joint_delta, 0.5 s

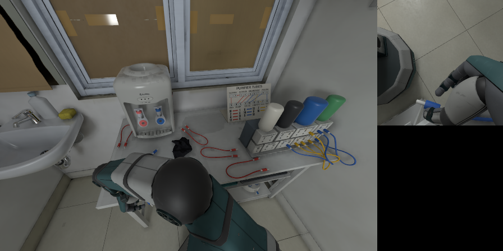R joints -78 34 94 65 -52, 169 420 766, 34 -64 -68, -54 46 -70, 15, tips 16 26 124, 15 68 125, 7 44 67. Torso joints 437. Base. Camera 22 190 1397, 73 15 -66, 20 -98 0

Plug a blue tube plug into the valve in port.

R485486493521500501t499499500i500500500m500500504 B500500500
